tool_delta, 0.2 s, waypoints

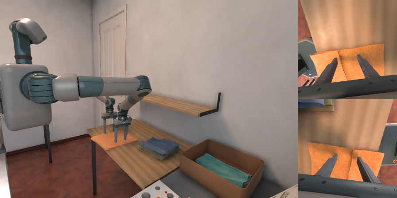R -198 526 1047, -8 100 3, -77 -4 -64, 70. L -322 526 1194, 0 100 -8, 77 5 64, 71. Base. Camera 564, 1 19 98, 100 -4 0

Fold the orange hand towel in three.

R501500505500500500503 L500497506 B500500500
